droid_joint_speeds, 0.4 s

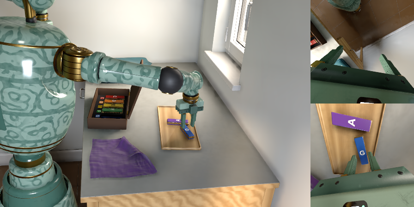R joints 92 68 -105 85 -114 80 -61, 485 -468 824, 0 0 -100, 82 -57 0, 35. L joints -14 119 25 124 138 -90 69, 391 339 1033, 0 0 -100, 0 100 0, 110. Torso joints 288. Base. Camera -700 -1081 1617, 74 49 -47, 57 -82 4

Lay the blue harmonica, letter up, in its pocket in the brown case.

[-0.06, -0.08, -0.12, -0.11, 0.10, -0.21, 0.05, 0.69, 0.00, 0.00, 0.00, 0.00, -0.01, 0.00, 0.00, 0.00, 0.002, 0.000, 0.000, 0.000]
